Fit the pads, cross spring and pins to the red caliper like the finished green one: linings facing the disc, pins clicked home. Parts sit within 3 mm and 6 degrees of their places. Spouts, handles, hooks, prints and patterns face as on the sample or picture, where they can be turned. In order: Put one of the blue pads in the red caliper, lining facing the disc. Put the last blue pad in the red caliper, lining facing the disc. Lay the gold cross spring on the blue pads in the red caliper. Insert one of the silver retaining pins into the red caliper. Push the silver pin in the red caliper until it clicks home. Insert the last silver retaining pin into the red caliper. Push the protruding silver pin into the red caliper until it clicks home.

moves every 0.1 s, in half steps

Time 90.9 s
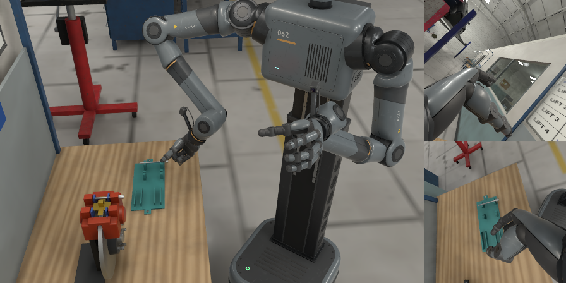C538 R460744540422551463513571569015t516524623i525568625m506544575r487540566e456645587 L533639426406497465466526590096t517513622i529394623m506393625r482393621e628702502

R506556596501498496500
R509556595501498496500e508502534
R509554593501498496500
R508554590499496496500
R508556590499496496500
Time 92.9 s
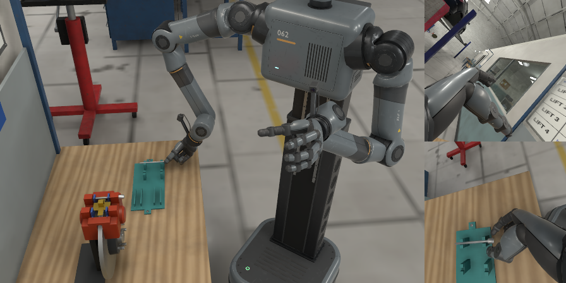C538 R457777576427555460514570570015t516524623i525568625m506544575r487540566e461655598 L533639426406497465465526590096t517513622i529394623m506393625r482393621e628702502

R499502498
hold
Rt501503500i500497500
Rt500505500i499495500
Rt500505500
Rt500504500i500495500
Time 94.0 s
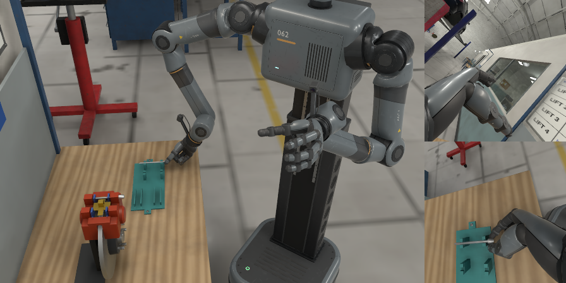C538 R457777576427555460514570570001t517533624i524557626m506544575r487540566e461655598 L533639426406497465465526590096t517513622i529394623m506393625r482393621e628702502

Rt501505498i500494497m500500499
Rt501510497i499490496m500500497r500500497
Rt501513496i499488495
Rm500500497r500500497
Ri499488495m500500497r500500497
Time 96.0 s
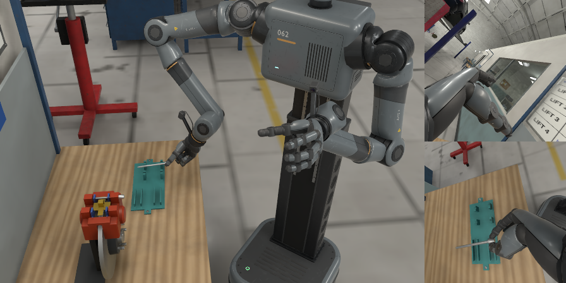C538 R462752543427556460514569571000t515534623i524556624m506545564r487542557e456646589 L533639426406497465465526590096t517513622i529394623m506393625r482393621e628702502

R515454402
R515454404
R514456406
R514456406500500500500
R513454404t504512496m500500499r500501499
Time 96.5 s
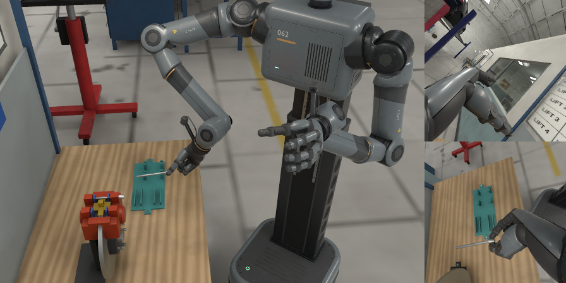C538 R466740517428556460514569571000t515534623i524556624m506545564r487542557e455648575 L533639426406497465465526590096t517513622i529394623m506393625r482393621e628702502

R513454404
R514454406
R514454406
R515454404e512494426
R513456404
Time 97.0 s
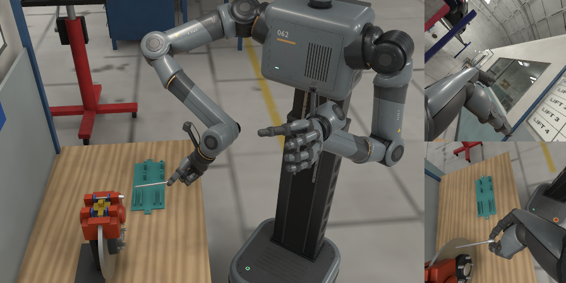C538 R470727491427556460514569571000t516535623i524556625m506545563r486543556e457648556 L533639426406497465465526590096t517513622i529394623m506393625r482393621e628702502

R511458403
R506466404
R499476408
R493486414
R488492421
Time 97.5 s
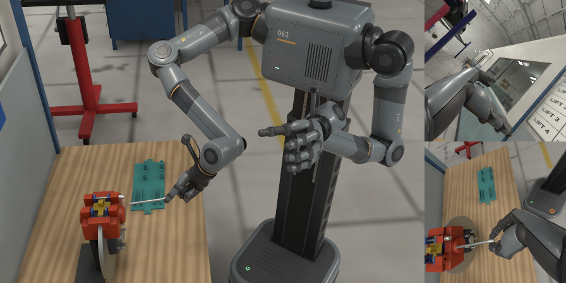C538 R470721465427556460514569571000t516535623i524556625m506545563r486543556e464647538 L533639426406497465465526590096t517513622i529394623m506393625r482393621e628702502

R488498442
R492500464
R495500484
hold
R499500502500500500500
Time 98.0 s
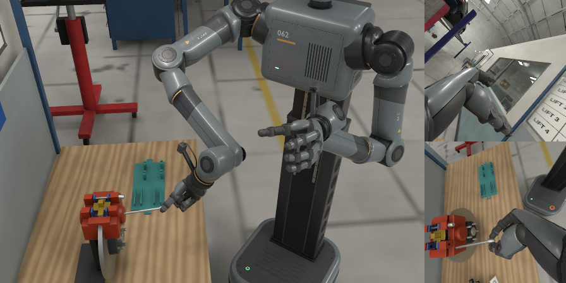C538 R469721458427556460514569571000t516535623i524556625m506545563r486543556e468648532 L533639426406497465465526590096t517513622i529394623m506393625r482393621e628702502

hold
R500500500500502500500
R496500501499506502500t505511497
R490500499499510504500
R488500498500512506500
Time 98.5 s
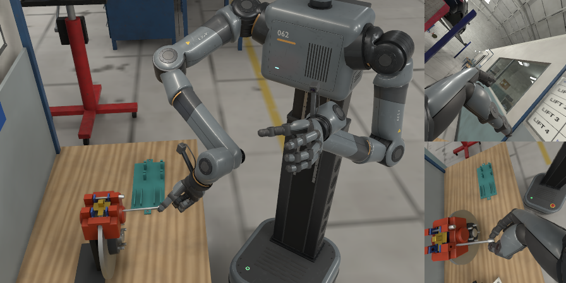C538 R467721458424554464517570570000t517534623i524556625m506545563r486543556e469648532 L533639426406497465465526590096t517513622i529394623m506393625r482393621e628702502

R490500499501510504500
R496500501499506502500
hold
hold
hold
R500500500499496504500t502512496
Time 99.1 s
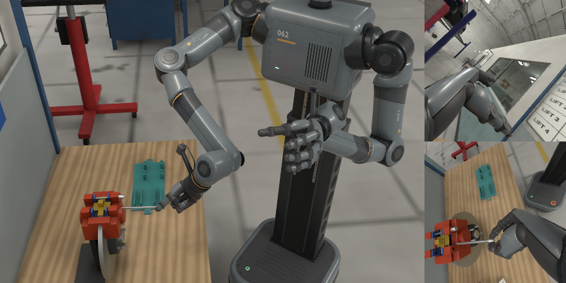C538 R466721458422553467518570569000t518534623i524556625m506545563r486543556e470649531 L533639426406497465465526590096t517513622i529394623m506393625r482393621e628702502

R500500500500490506500
R500500500500490506500
R499500502498492506500
R499500502499494504500
hold
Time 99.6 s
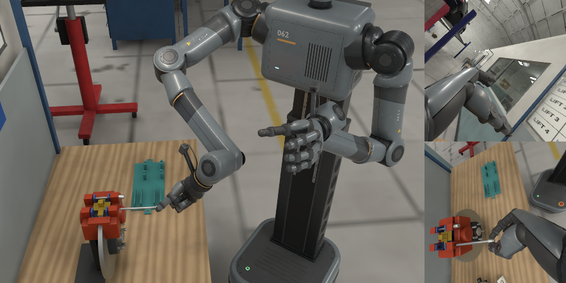C538 R466721458422549461510571570000t517534623i524556625m506545563r486543556e469649532 L533639426406497465465526590096t517513622i529394623m506393625r482393621e628702502

hold
R501500498
R499500498501502498500
R496500499501504496500
R494500500
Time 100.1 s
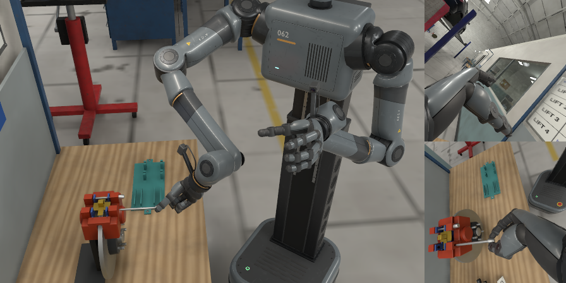C538 R465721458422551462512571570000t517534623i524556625m506545563r486543556e469649531 L533639426406497465465526590096t517513622i529394623m506393625r482393621e628702502

R490500499
R488500498
R490500499
R490500499
R490500499
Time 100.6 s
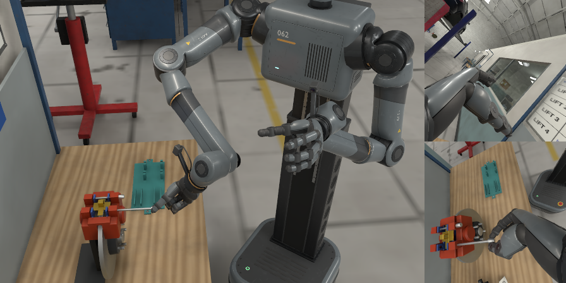C538 R462721458422551462512571570000t517534623i524556625m506545563r486543556e469648532 L533639426406497465465526590096t517513622i529394623m506393625r482393621e628702502

R494498500
R498498501
hold
hold
R490500499
R480500498
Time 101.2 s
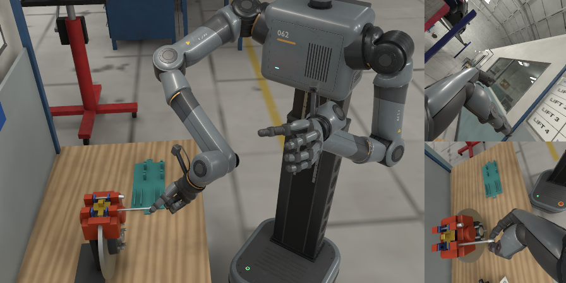C538 R461721458422551462512571570000t517534623i524556625m506545563r486543556e468648532 L533639426406497465465526590096t517513622i529394623m506393625r482393621e628702502

R471500498
R470500497
R475500499
R482498499t501509498i499491497
R490498499t501503499i500497499
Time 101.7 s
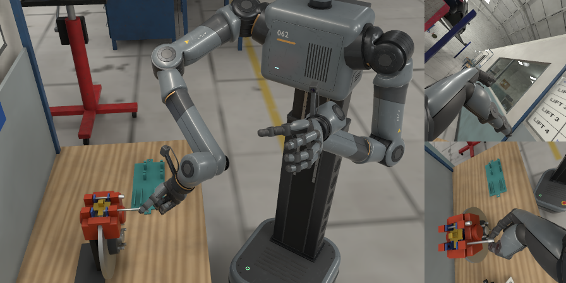C538 R454721457422551462512571570000t517534623i524556625m506545563r486543556e467648533 L533639426406497465466526590096t517513622i529394623m506393625r482393621e628702502

Rt500499500i500501500
R498500499i500501500
Rt501498500i500501500
Rt501498500i500502500
Rt501495500i501506500m500500502r500499502
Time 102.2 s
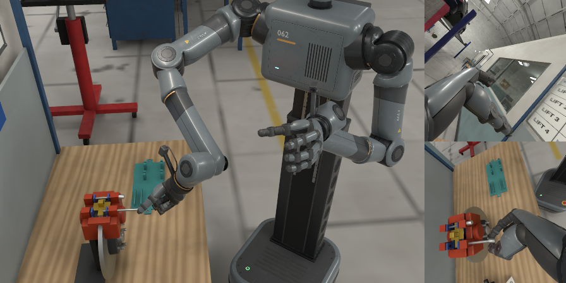C538 R453721457422551462512571570004t517532623i525559625m506545563r486543556e467647533 L533639426406497465465526590096t517513622i529394623m506393625r482393621e628702502

Rt500496500m500499506r500499505
Rt500498500m500500506r500499505
Rm500500506r500499505
R504500501m500500506r500499505
R516500503r500499505
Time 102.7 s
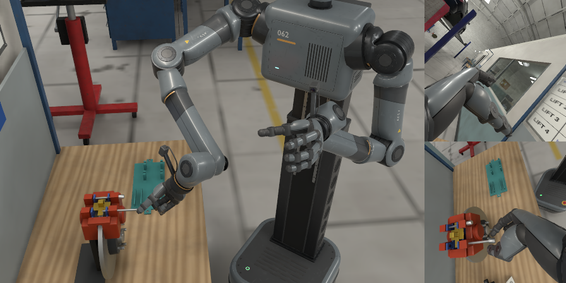C538 R454721457422551462512571570010t517528623i525564625m506544572r487541563e467647533 L533639426406497465465526590096t517513622i529394623m506393625r482393621e628702502

R529498501m500500503
R529492488
R519486479
R498488480
R480494490
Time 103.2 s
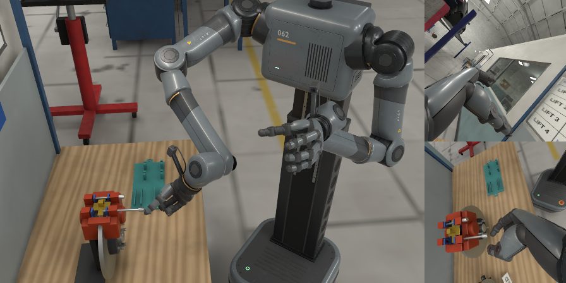C538 R459719454422550462512571570010t517528623i525564625m506544575r487540566e470647530 L534639426406497465465526590096t517513622i529394623m506393625r482393621e628702502

R468498496
R463498497
R463498497
R457496497
R453498498 L494500500
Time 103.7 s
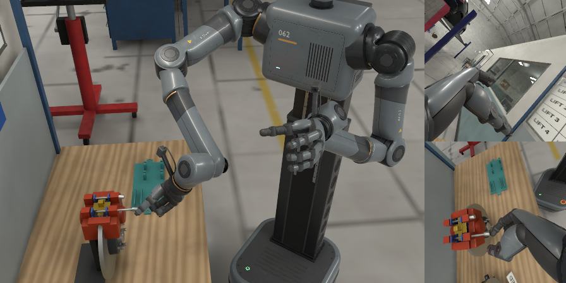C538 R452718452423551462512570570010t517528623i525565625m506544575r487540566e469647531 L534639426406497465465526590096t517513622i529394623m506393625r482393621e628702502

R450500499
R456500499
R463498499
R465498498
R465498498
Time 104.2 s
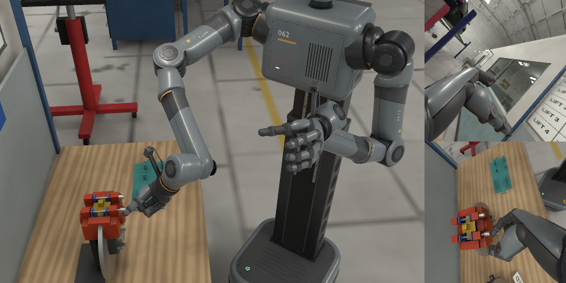C538 R445718452423551462513570570010t517528623i525565625m506544575r487540566e468646531 L534639426406497465465526590096t517513622i529394623m506393625r482393621e628702502

R467500498
R469500499
R475498499 L498500499
R475498499 L496502499
hold
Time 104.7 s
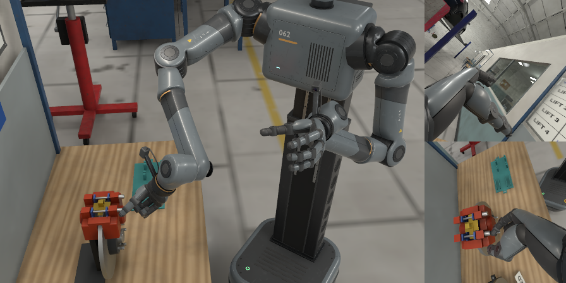C538 R443718451423551462513570570010t517528623i525566625m506544575r487540566e469646531 L535639426406497465465526590096t517513622i529394623m506393625r482393621e628702502

R474500503i500498500 L489502501
Ri500497500
R477500501
R491496501e498490499
R510494503499500502500
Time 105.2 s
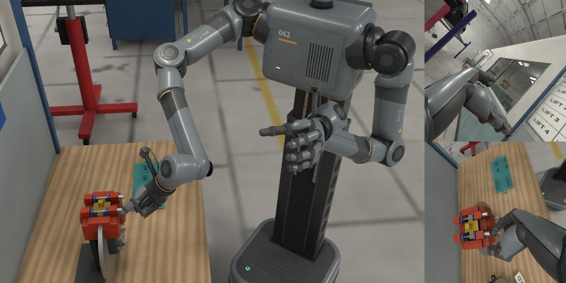C538 R443718452423551462513570570010t517528623i525566625m506544575r487540566e468646531 L534639426406497465465526590096t517513622i529394623m506393625r482393621e628702502

R534492504
R557490505i500496499 L502498501
R555490504i500499500
R539494502i500501500 L508498500
R517498499501500498500
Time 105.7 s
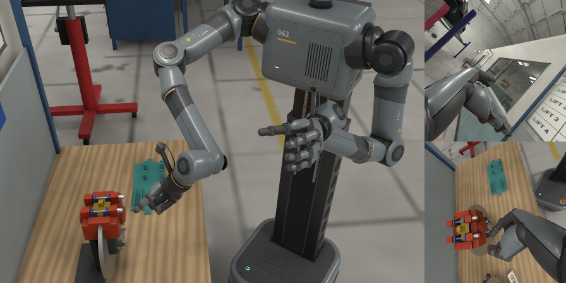C538 R454716453422551462512571570009t517528623i525563625m506544575r487540566e469645531 L534638426406497465466526590096t517513622i529394623m506393625r482393621e628702502

L496502499
hold
R499500504 L498500501
hold
hold
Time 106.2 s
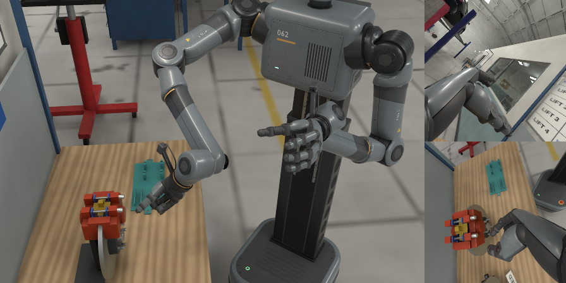C538 R454716453423552462513570570010t517528623i525564625m506544575r487540566e468645531 L533639426406497465465526590096t517513622i529394623m506393625r482393621e628702502

hold
hold
hold
hold
hold
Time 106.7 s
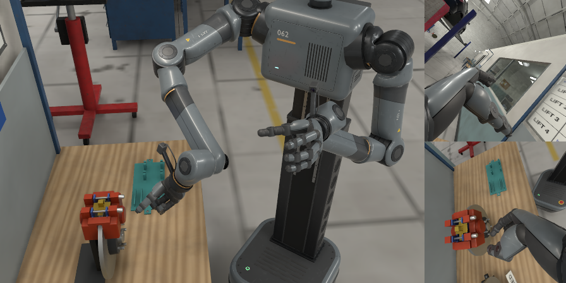C538 R454716453423552462513570570010t517528623i525564625m506544575r487540566e468645531 L533639426406497465465526590096t517513622i529394623m506393625r482393621e628702502

hold
hold
hold
hold
R500500500
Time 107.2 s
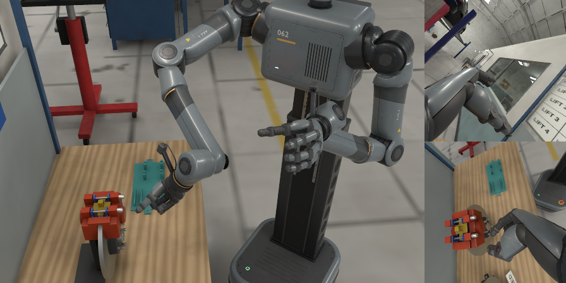C538 R454716453423552462513570570010t517528623i525564625m506544575r487540566e468645531 L533639426406497465465526590096t517513622i529394623m506393625r482393621e628702502

hold
hold
hold
hold
hold
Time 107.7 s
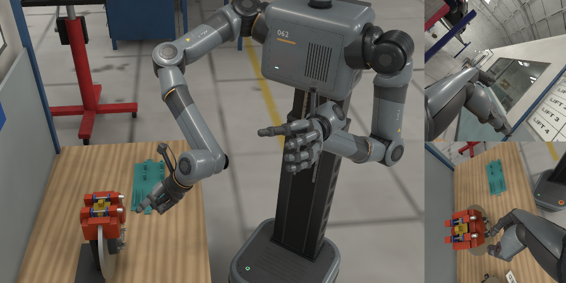C538 R454716453423552462513570570010t517528623i525564625m506544575r487540566e468645531 L533639426406497465465526590096t517513622i529394623m506393625r482393621e628702502

done
